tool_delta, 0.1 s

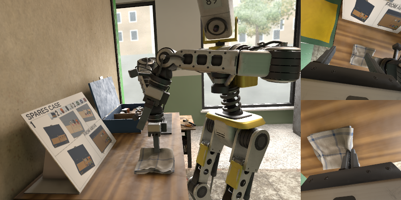R 3 363 796, 0 100 -1, 14 1 99, 3. L -35 193 643, -43 90 5, 11 0 99, 90. Base. Camera 403, -1 19 98, 100 6 0

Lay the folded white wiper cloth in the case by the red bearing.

R500503454500500500497 L500500500 B500500500
